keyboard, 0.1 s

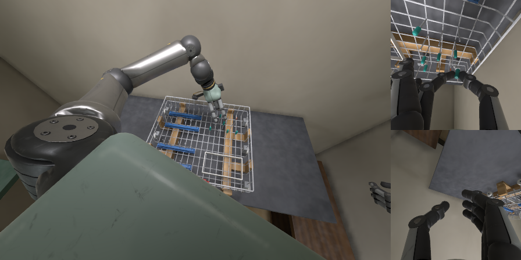R 615 467 62, -13 77 63, -91 16 -38, 25, tips 0 -22 145, 23 20 147, 0 21 146, -23 20 147. L 123 505 461, 45 89 3, 3 -5 100, 5, tips 0 14 145, 23 -85 142, 0 -8 146, -23 -79 145. Base. Camera 733, 0 85 53, 100 0 0

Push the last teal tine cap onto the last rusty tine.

L> d17 f6 s3 k1 e2 j4 x5
